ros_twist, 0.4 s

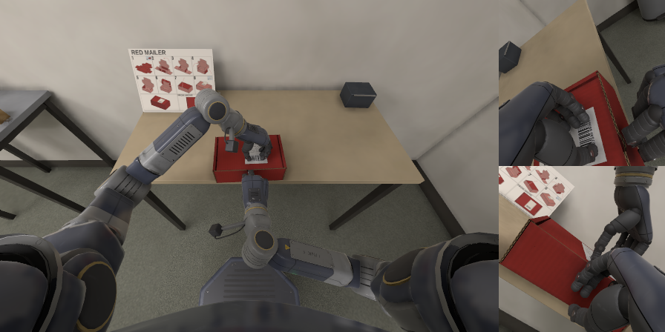R 390 2 799, 59 2 -81, 81 3 59, 15, tips 15 32 124, 24 62 126, 7 62 125, -10 40 66, -22 39 60. L 466 -23 852, 0 2 -100, -22 98 2, 29, tips 15 -24 125, 21 -68 125, 4 -68 125, -13 -70 122, -28 -72 109. Base. Head 0 55. Camera 103 0 1320, 57 0 -82, 0 -100 0

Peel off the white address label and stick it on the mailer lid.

right_twist: {linear: {x: 0.001, y: 0.000, z: 0.000}, angular: {x: 0.00, y: 0.00, z: 0.00}}
right_gripper: {position: 0.015}
right_thumb: {thumb_x: 0.000, thumb_y: 0.000, thumb_z: 0.000}
right_index: {index_x: 0.000, index_y: 0.000, index_z: 0.000}
right_middle: {middle_x: 0.000, middle_y: 0.000, middle_z: 0.000}
right_ring: {ring_x: 0.000, ring_y: 0.000, ring_z: 0.000}
right_little: {little_x: 0.000, little_y: 0.000, little_z: 0.000}
left_twist: {linear: {x: -0.001, y: 0.004, z: 0.034}, angular: {x: -0.01, y: 0.00, z: 0.00}}
left_gripper: {position: 0.095}
left_thumb: {thumb_x: 0.000, thumb_y: 0.078, thumb_z: 0.000}
left_index: {index_x: -0.001, index_y: -0.106, index_z: -0.013}
left_middle: {middle_x: 0.000, middle_y: -0.088, middle_z: -0.006}
left_ring: {ring_x: 0.002, ring_y: -0.060, ring_z: 0.003}
left_little: {little_x: 0.000, little_y: -0.070, little_z: -0.012}
cmd_vel: {linear: {x: 0.000, y: 0.000}, angular: {z: 0.000}}
head: {pan: 0.00, tilt: 0.00}
